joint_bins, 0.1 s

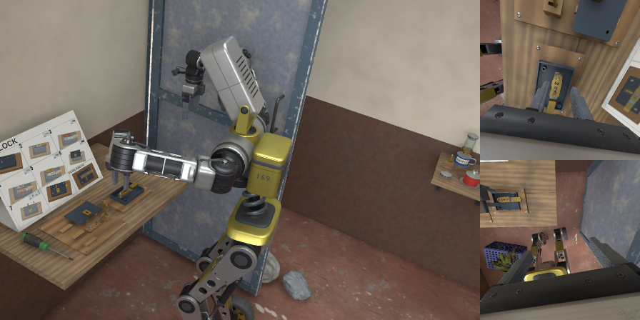R joints 133 52 -97 121 -53 99 -109, 304 -181 1152, 0 0 -100, 0 -100 0, 110. L joints 97 20 -113 87 -82 70 -38, 473 68 893, 0 0 -100, 98 -20 0, 40. Torso joints 413. Base. Camera -237 1425 2005, 16 -83 -53, -95 -27 14

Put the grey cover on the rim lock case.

129 128 128 127 129 129 128 255 130 136 125 125 131 128 116 94 127 128 128 128
